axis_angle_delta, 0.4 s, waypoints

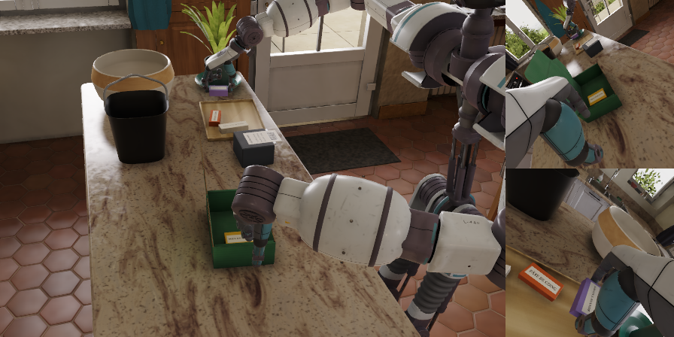R 498 -753 97, -2 -7 -100, 97 -24 -1, 42, tips 22 14 153, 22 100 154, 9 54 80. L 667 228 175, 0 1 -100, 8 100 1, 38, tips 21 -18 153, 22 -98 155, 9 -55 93. Base. Camera 947 1042 938, -27 -79 -55, -95 30 3

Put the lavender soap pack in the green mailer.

right position: 1.5 9.3 3.3; rotation: -0.01 0.43 0.91 0.6; gripper: 2.8; thumb: 0.0 1.0 -0.1; index: 0.1 -1.0 -0.1; middle: 0.0 0.0 -0.1
left position: 0.0 0.0 -0.1; gripper: 3.8; thumb: 0.0 0.0 0.0; index: 0.0 0.0 0.0; middle: -0.1 0.0 0.0
base: 0.0 0.0 0.0
